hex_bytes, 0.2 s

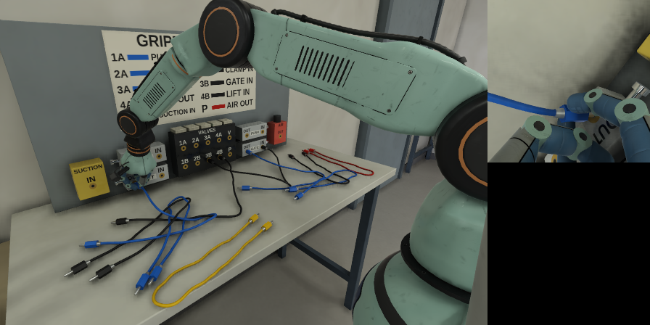R -331 366 714, -26 91 31, -58 -41 71, 18, tips 0 27 99, 11 1 141, -11 4 142. Base. Camera 413, 0 37 93, 100 1 0

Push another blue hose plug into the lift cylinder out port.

82C7647BE8367EE7F8FAC800800800800800800800800800800800800
